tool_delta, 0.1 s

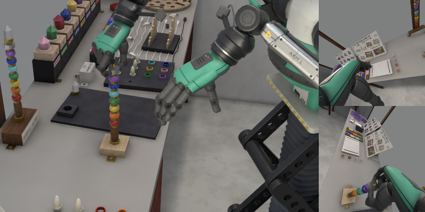R -99 695 1213, -1 100 0, -63 0 -78, 12, tips 17 27 106, 17 65 107, 7 44 65, -9 40 58, -21 40 52. L 79 576 868, 0 100 0, 97 0 23, 96, tips 15 12 123, 21 -106 124, 4 -106 125, -13 -107 122, -28 -104 102. Base. Camera 1751, 2 55 84, 100 -4 0

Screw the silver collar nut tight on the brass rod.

R501500499500500549488t501511495i502488494m500500498r500500500l500501499 L500500500 B500500500
